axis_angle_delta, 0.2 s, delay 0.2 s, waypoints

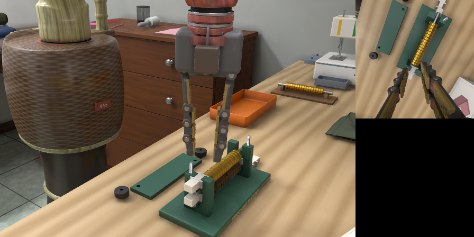R 762 -216 136, -1 1 -100, 85 53 -1, 30. Camera 1055 -620 383, -61 70 -38, 75 66 1

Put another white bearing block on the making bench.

position: 0.4 -4.0 -1.3; rotation: -0.01 -0.01 -1.00 21.0
